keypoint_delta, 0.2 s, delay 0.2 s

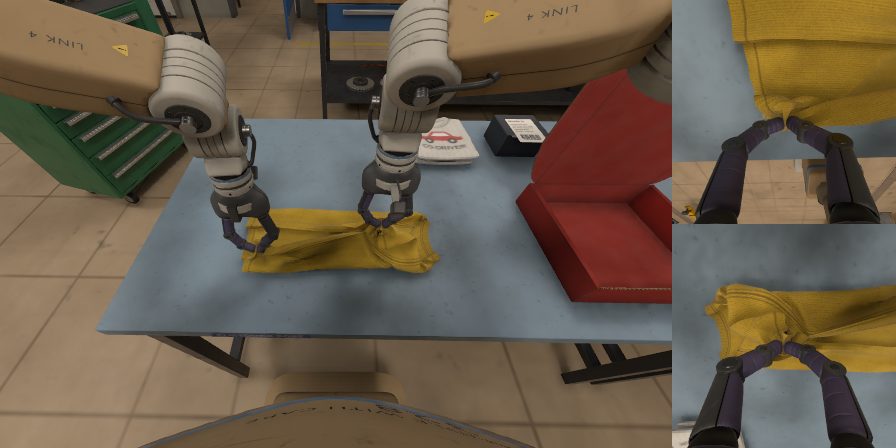R 89 395 310, 0 100 -1, -100 0 6, 0, tips 0 -9 145, 0 7 144. L -159 426 273, 0 99 -13, 100 0 -1, 0, tips 0 10 145, 0 -6 144. Base. Head 0 52. Camera 485, 0 79 61, 100 0 0

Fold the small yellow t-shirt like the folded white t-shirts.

R500521516505501502496501502t500520489i500472482 L500511511505500496496500497t500479489i500527483 B500500500
